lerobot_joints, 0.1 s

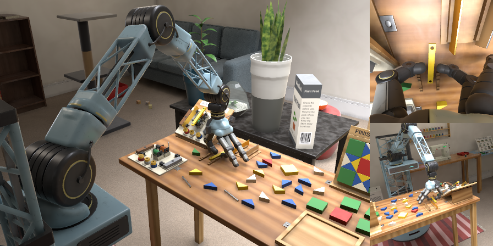R joints -17 52 -9 86 5 43 102, 805 119 5, 0 -7 -100, -9 -99 7, 22, tips 0 -24 158, 30 125 157, 0 22 160, -30 125 157. Torso joints 435. Base. Camera -212 -713 754, 64 65 -41, 71 -71 -2
{"j1.pos": -16.7, "j2.pos": 51.8, "j3.pos": -9.4, "j4.pos": 86.4, "j5.pos": 5.1, "j6.pos": 43.2, "j7.pos": 102.1, "grip.pos": 15, "thumb_x.pos": 0.0, "thumb_y.pos": -23.9, "thumb_z.pos": 157.6, "index_x.pos": 30.3, "index_y.pos": 124.6, "index_z.pos": 156.9, "middle_x.pos": 0.0, "middle_y.pos": 21.8, "middle_z.pos": 160.0, "ring_x.pos": -30.3, "ring_y.pos": 124.5, "ring_z.pos": 156.6, "t1.pos": 435.3, "forward.pos": 0.0, "left.pos": 0.0, "turn_left.pos": 0.0}

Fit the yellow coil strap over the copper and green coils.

{"j1.pos": -16.7, "j2.pos": 51.9, "j3.pos": -9.4, "j4.pos": 86.4, "j5.pos": 5.2, "j6.pos": 43.1, "j7.pos": 102.1, "grip.pos": 10, "thumb_x.pos": 0.0, "thumb_y.pos": -19.9, "thumb_z.pos": 157.6, "index_x.pos": 30.3, "index_y.pos": 125.0, "index_z.pos": 156.5, "middle_x.pos": 0.0, "middle_y.pos": 16.8, "middle_z.pos": 160.0, "ring_x.pos": -30.3, "ring_y.pos": 124.6, "ring_z.pos": 156.6, "t1.pos": 435.3, "forward.pos": 0.0, "left.pos": 0.0, "turn_left.pos": 0.0}
